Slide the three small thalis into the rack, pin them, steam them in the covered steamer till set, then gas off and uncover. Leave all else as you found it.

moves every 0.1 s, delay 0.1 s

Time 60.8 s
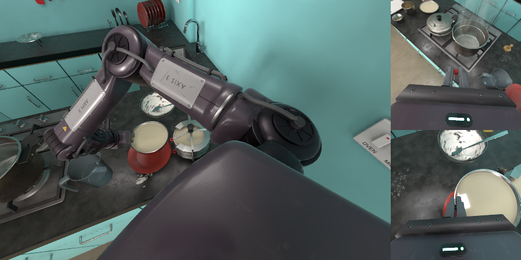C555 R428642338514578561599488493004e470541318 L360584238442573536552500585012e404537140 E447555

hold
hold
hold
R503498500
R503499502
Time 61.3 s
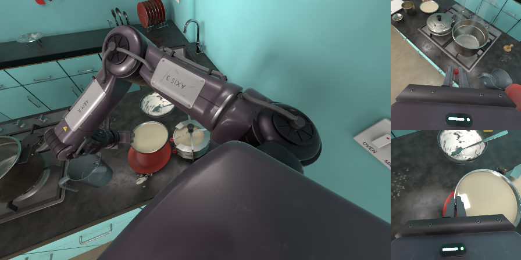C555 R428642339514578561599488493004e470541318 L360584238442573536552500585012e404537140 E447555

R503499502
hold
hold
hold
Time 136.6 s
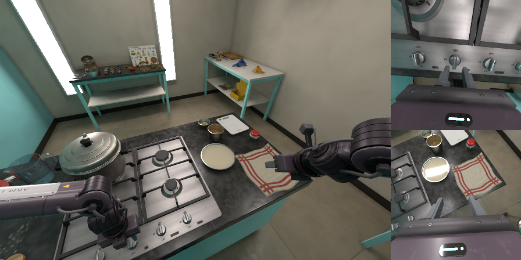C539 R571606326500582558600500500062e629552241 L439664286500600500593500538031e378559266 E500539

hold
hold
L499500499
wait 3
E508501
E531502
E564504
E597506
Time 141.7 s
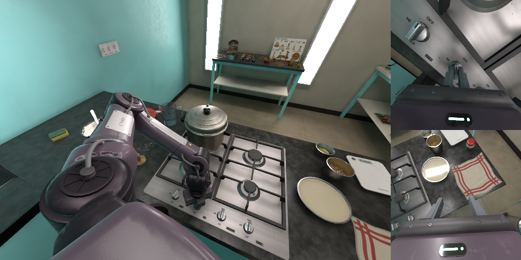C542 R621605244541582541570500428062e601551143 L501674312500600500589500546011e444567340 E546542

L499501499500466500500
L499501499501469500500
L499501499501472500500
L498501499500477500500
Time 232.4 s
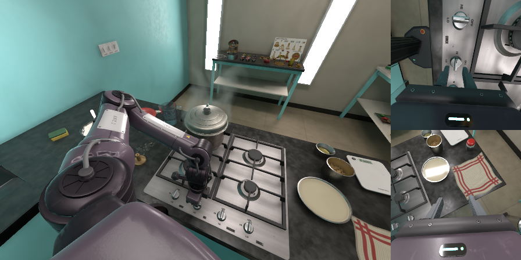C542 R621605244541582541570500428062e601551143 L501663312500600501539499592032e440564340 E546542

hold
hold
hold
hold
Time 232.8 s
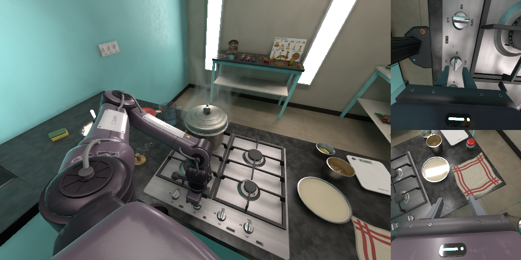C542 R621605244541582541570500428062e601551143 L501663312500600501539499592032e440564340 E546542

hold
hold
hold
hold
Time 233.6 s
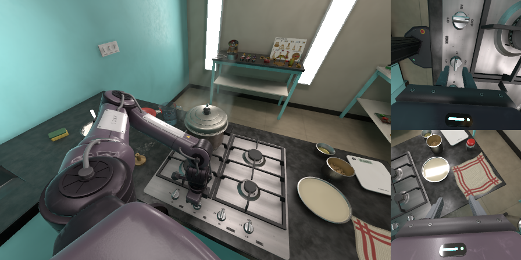C542 R621605244541582541570500428062e601551143 L501663312500600501539499592032e440564340 E546542

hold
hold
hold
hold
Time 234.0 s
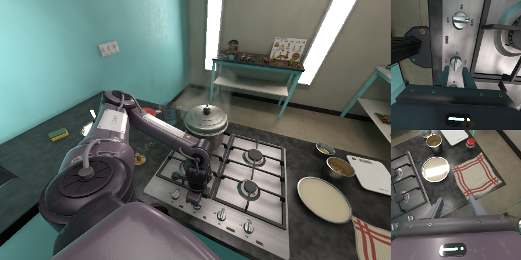C542 R621605244541582541570500428062e601551143 L501663312500600501539499592032e440564340 E546542

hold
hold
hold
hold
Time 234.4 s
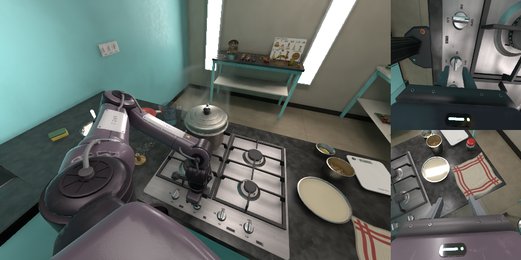C542 R621605244541582541570500428062e601551143 L501663312500600501539499592032e440564340 E546542

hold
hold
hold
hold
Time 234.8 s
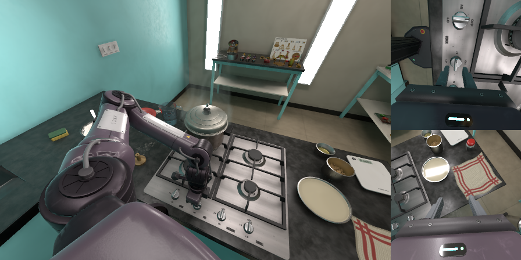C542 R621605244541582541570500428062e601551143 L501663312500600501539499592032e440564340 E546542

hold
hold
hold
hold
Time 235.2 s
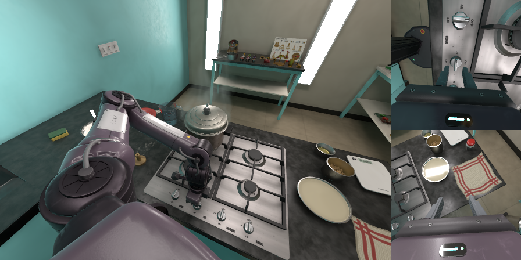C542 R621605244541582541570500428062e601551143 L501663312500600501539499592032e440564340 E546542

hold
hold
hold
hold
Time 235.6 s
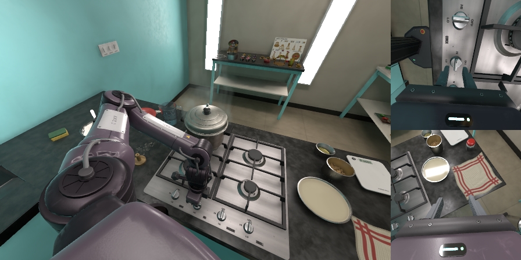C542 R621605244541582541570500428062e601551143 L501663312500600501539499592032e440564340 E546542

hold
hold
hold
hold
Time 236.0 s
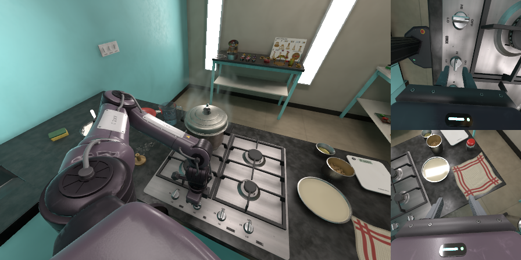C542 R621605244541582541570500428062e601551143 L501663312500600501539499592032e440564340 E546542

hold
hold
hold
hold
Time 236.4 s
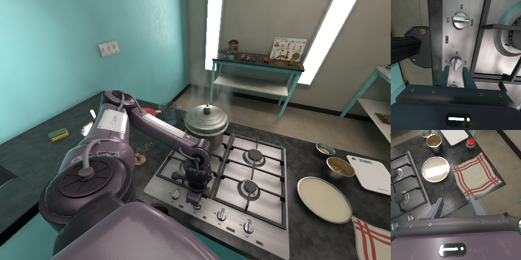C542 R621605244541582541570500428062e601551143 L501663312500600501539499592032e440564340 E546542

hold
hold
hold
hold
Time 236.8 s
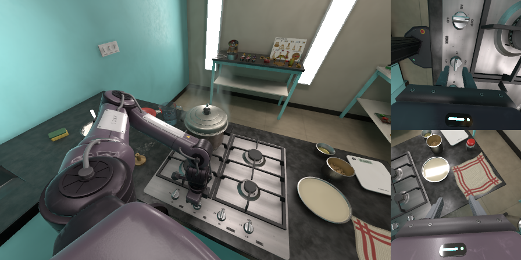C542 R621605244541582541570500428062e601551143 L501663312500600501539499592032e440564340 E546542

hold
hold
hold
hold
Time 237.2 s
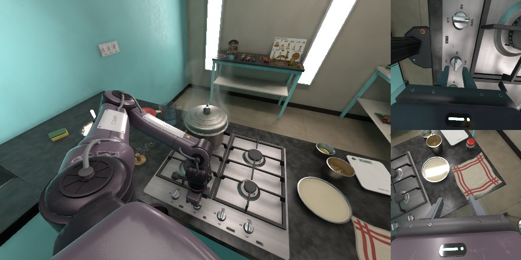C542 R621605244541582541570500428062e601551143 L501663312500600501539499592032e440564340 E546542

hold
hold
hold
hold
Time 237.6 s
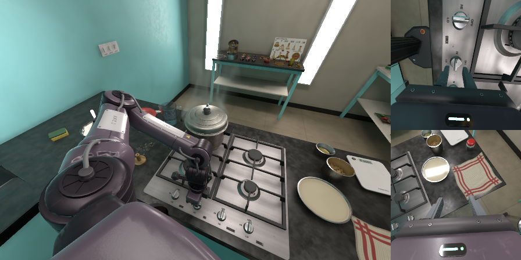C542 R621605244541582541570500428062e601551143 L501663312500600501539499592032e440564340 E546542

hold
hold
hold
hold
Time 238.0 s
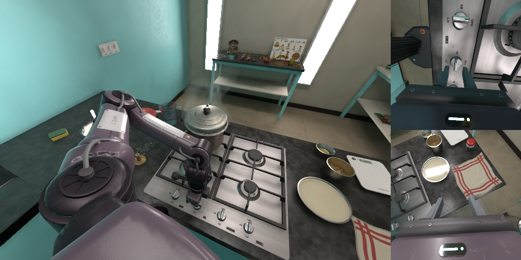C542 R621605244541582541570500428062e601551143 L501663312500600501539499592032e440564340 E546542

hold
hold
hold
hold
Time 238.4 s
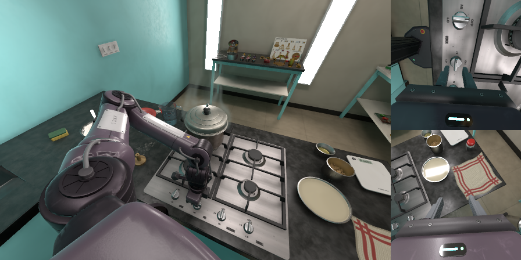C542 R621605244541582541570500428062e601551143 L501663312500600501539499592032e440564340 E546542

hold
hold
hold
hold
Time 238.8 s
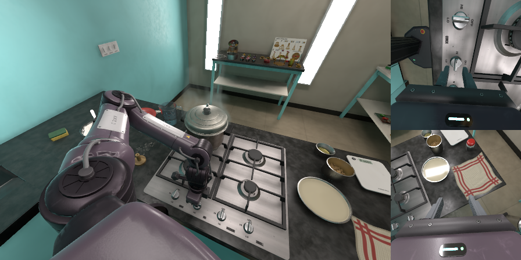C542 R621605244541582541570500428062e601551143 L501663312500600501539499592032e440564340 E546542

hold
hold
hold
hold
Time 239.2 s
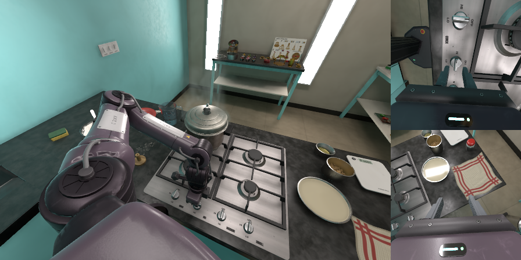C542 R621605244541582541570500428062e601551143 L501663312500600501539499592032e440564340 E546542

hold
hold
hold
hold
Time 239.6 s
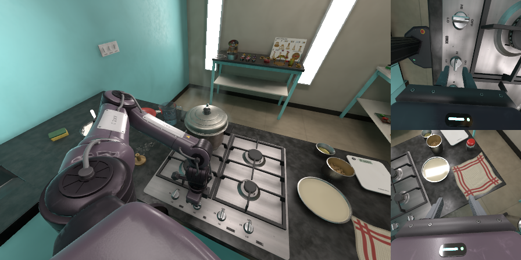C542 R621605244541582541570500428062e601551143 L501663312500600501539499592032e440564340 E546542

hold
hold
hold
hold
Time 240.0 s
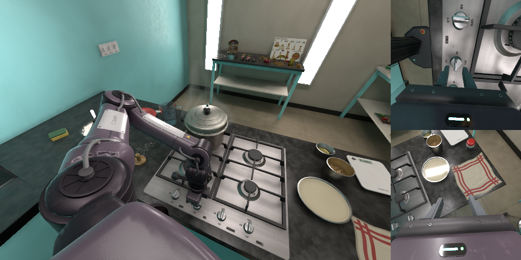C542 R621605244541582541570500428062e601551143 L501663312500600501539499592032e440564340 E546542

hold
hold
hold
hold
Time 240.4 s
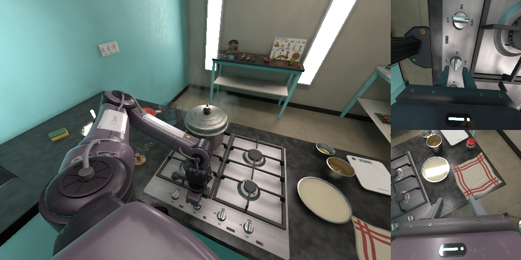C542 R621605244541582541570500428062e601551143 L501663312500600501539499592032e440564340 E546542

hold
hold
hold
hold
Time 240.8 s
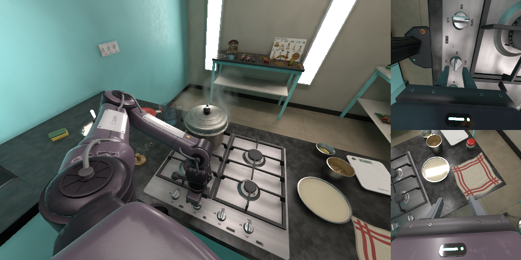C542 R621605244541582541570500428062e601551143 L501663312500600501539499592032e440564340 E546542

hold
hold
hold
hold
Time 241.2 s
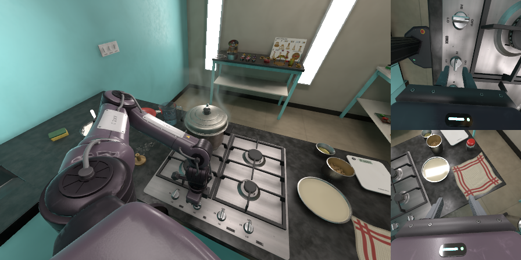C542 R621605244541582541570500428062e601551143 L501663312500600501539499592032e440564340 E546542

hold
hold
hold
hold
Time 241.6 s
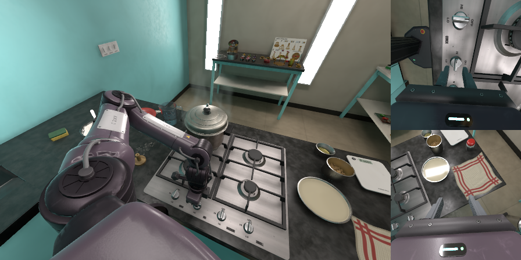C542 R621605244541582541570500428062e601551143 L501663312500600501539499592032e440564340 E546542

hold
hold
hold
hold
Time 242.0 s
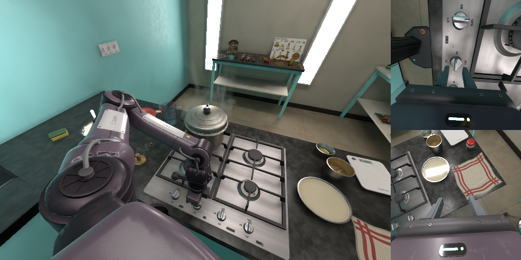C542 R621605244541582541570500428062e601551143 L501663312500600501539499592032e440564340 E546542

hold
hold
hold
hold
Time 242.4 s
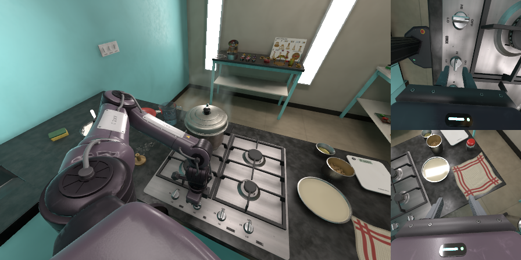C542 R621605244541582541570500428062e601551143 L501663312500600501539499592032e440564340 E546542

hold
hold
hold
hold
